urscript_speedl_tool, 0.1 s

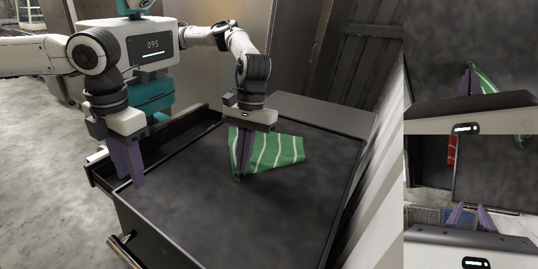R -152 330 360, 4 100 2, 79 -1 -61, 44. L 111 394 468, -5 98 -20, -79 8 61, 3. Base. Camera 1382, 0 53 85, 100 0 0

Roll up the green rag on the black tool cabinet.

speedl(in_tool([0.004, 0.005, 0.001, 0.00, 0.00, -0.09]), a=5) # right
rq_move(167) # right
speedl(in_tool([0.001, 0.009, -0.004, -0.03, -0.05, -0.09]), a=5) # left
rq_move(205) # left
set_base([0.000, 0.000, 0.00])
